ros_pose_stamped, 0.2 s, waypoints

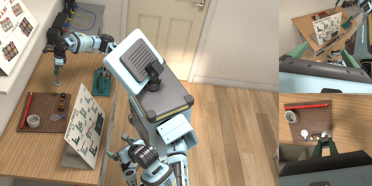R 413 -542 248, 20 -5 -98, -20 -98 1, 22. L 308 254 444, 16 -76 -62, -97 -25 5, 110. Base. Camera 650 956 1533, -35 -63 -70, -91 40 10
right_pose: {position: {x: 0.4132, y: -0.5415, z: 0.2481}, orientation: {x: 0.990, y: -0.100, z: 0.103, w: 0.013}}
right_gripper: {position: 0.0216}
left_pose: {position: {x: 0.3084, y: 0.2544, z: 0.4444}, orientation: {x: 0.719, y: -0.543, z: 0.328, w: 0.284}}
left_gripper: {position: 0.1100}
base: {forward: 0.0000, left: 0.0000, turn_left: 0.000}

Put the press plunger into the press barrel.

right_pose: {position: {x: 0.3705, y: -0.5583, z: 0.2601}, orientation: {x: 0.988, y: -0.118, z: 0.103, w: 0.015}}
right_gripper: {position: 0.0000}
left_pose: {position: {x: 0.3080, y: 0.2544, z: 0.4445}, orientation: {x: 0.720, y: -0.543, z: 0.328, w: 0.283}}
